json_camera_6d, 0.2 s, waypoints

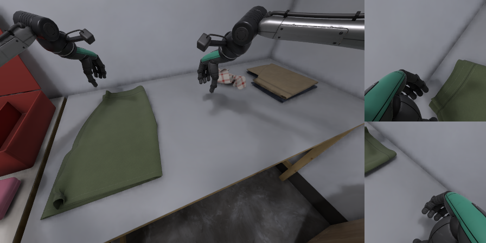R 90 -135 498, -1 70 71, -40 -66 64, 50, tips 15 14 124, 21 79 126, 4 79 126, -13 80 121, -28 82 109. L -333 -169 542, 1 70 71, -2 71 -70, 50, tips 15 -14 124, 21 -79 125, 4 -80 125, -13 -80 122, -28 -82 109. Base. Head 0 27. Camera 381, 0 -70 -71
{"right": {"position": [0.090, -0.135, 0.498], "rotation": [-0.916, 0.283, -0.284, -0.401, -0.656, 0.640], "gripper": 0.050, "thumb": [0.015, 0.014, 0.124], "index": [0.021, 0.079, 0.126], "middle": [0.004, 0.079, 0.126], "ring": [-0.013, 0.080, 0.121], "little": [-0.028, 0.082, 0.109]}, "left": {"position": [-0.333, -0.169, 0.542], "rotation": [1.000, 0.012, -0.021, -0.024, 0.714, -0.700], "gripper": 0.050, "thumb": [0.015, -0.014, 0.124], "index": [0.021, -0.079, 0.125], "middle": [0.004, -0.080, 0.125], "ring": [-0.013, -0.080, 0.122], "little": [-0.028, -0.082, 0.109]}, "base": [0.000, 0.000, 0.000], "head": [-0.001, 0.471]}

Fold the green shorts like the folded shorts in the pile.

{"right": {"position": [0.090, -0.135, 0.498], "rotation": [-0.916, 0.282, -0.284, -0.401, -0.656, 0.640], "gripper": 0.050, "thumb": [0.015, 0.014, 0.124], "index": [0.021, 0.079, 0.126], "middle": [0.004, 0.080, 0.125], "ring": [-0.013, 0.080, 0.121], "little": [-0.028, 0.082, 0.109]}, "left": {"position": [-0.309, -0.174, 0.547], "rotation": [0.998, 0.043, -0.052, -0.067, 0.712, -0.699], "gripper": 0.050, "thumb": [0.015, -0.014, 0.124], "index": [0.021, -0.079, 0.125], "middle": [0.004, -0.080, 0.125], "ring": [-0.013, -0.080, 0.122], "little": [-0.027, -0.082, 0.109]}, "base": [0.007, -0.008, 0.039], "head": [-0.002, 0.472]}
